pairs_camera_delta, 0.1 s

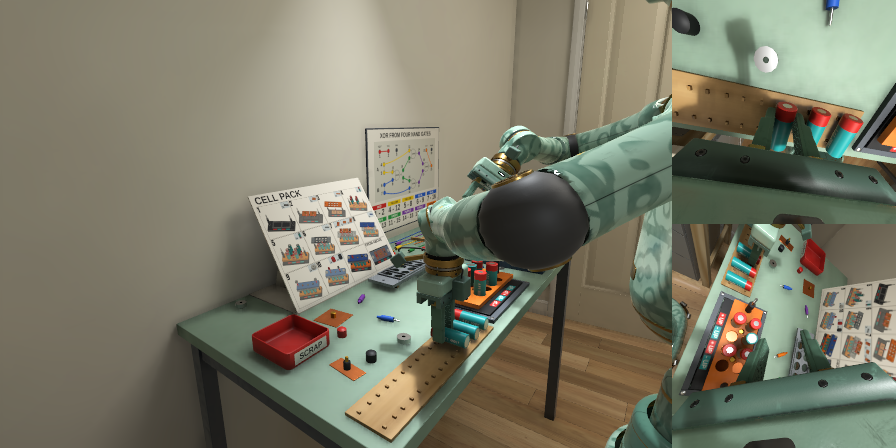R 323 -31 875, -61 78 -12, -79 -61 6, 45. L 200 201 687, 6 97 23, 67 -21 71, 25. Base. Camera 388, -5 -97 -22

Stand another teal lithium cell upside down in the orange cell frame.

R: position x=+0 y=+0 z=+0 | L: position x=+0 y=-31 z=-3 rotation rx=+0.0 ry=-0.8 rz=-0.9 grip=-25 | base forward=+0 left=+0 turn_left=+0.0
